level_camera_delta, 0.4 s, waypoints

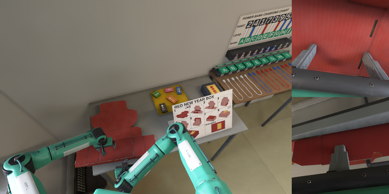R -175 1017 306, -9 65 75, -99 0 -13, 0. L -323 1057 407, 0 100 0, -99 0 -14, 99. Base. Camera 1872, -4 78 62, 100 5 0

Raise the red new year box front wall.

R494513551487500498500 L499509498499502500501 B500500500
